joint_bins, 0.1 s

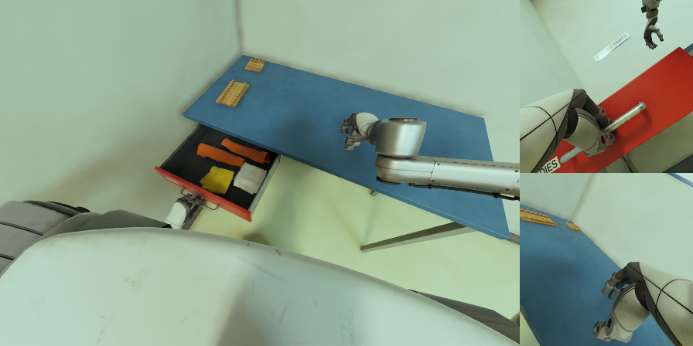R joints 62 67 -87 134 14 -68 95, 585 -176 266, 21 3 -98, 97 13 21, 50, tips 13 18 134, 25 84 135, 6 84 135, -11 85 131. L joints -15 64 -62 96 -110 -66 156, 312 322 41, 76 -18 -62, -61 13 -78, 0, tips 17 -43 133, 25 -51 134, 6 -49 132, -11 -48 130. Torso joints 795. Base. Head 14 60. Camera 118 18 728, 48 12 -87, 24 -97 0

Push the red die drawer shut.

128 128 128 128 128 128 128 124 128 128 128 128 128 128 128 128 128 128 128 128 129 128 128 128 128 129 128 0 128 128 128 128 128 128 128 128 128 128 128 128 128 128 128 128 128 128
